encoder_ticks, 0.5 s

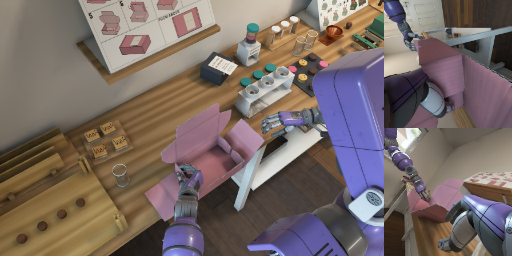R joints 14 42 -6 78 124 -63 -95, 424 -250 68, 32 57 -76, 37 66 65, 44, tips 15 17 124, 21 76 125, 4 76 125, -12 77 121. L joints 29 43 -50 98 43 -12 -79, 496 122 39, 90 0 -43, 5 99 9, 0, tips 14 -35 124, 21 -47 125, 3 -46 124, -12 -46 121. Torso joints 527. Base. Camera 25 455 1121, 46 -36 -81, -60 -80 2
2204,2521,1983,2932,3455,1328,969,44,15,17,124,21,76,125,4,76,125,-12,77,121,2374,2541,1485,3158,2542,1909,1146,0,14,-35,124,21,-47,125,3,-46,124,-12,-46,121,527,0,0,2048

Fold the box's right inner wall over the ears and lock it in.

2207,2481,1955,2999,3420,1378,1005,44,15,17,124,21,76,125,4,76,125,-12,77,121,2372,2538,1477,3145,2540,1926,1139,0,18,-73,103,18,-20,109,5,-38,120,-12,-44,120,526,0,0,2048
